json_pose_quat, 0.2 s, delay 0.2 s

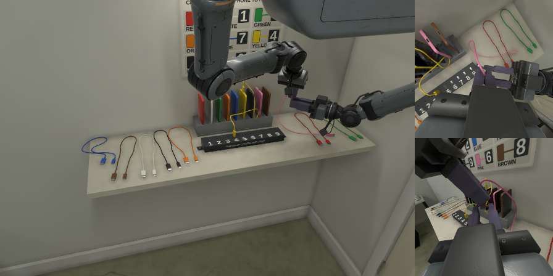R 396 -185 959, 71 71 0, 71 -71 0, 22. L 404 -176 993, 36 -35 -87, -71 -70 -1, 7. Base. Camera -553 434 1514, 80 -23 -56, -27 -96 1
{"right": {"position": [0.396, -0.185, 0.959], "rotation": [0.270, -0.653, -0.271, -0.653], "gripper": 0.022}, "left": {"position": [0.404, -0.176, 0.993], "rotation": [0.097, 0.891, -0.372, 0.240], "gripper": 0.007}, "base": [0.000, 0.000, 0.000]}

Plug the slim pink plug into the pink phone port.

{"right": {"position": [0.383, -0.199, 0.958], "rotation": [0.267, -0.656, -0.275, -0.650]}, "left": {"gripper": 0.000}}
